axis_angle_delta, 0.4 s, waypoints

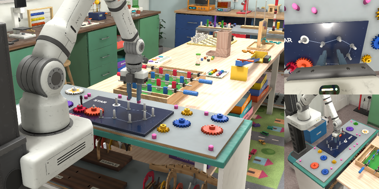R 571 -16 97, 0 0 -100, 5 -100 0, 33. Base. Camera -703 -770 637, 82 46 -34, 49 -87 0

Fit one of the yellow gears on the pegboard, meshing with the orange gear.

position: 8.2 -12.7 -0.2; rotation: -0.04 -0.11 -0.99 2.3
base: 0.0 0.0 0.0
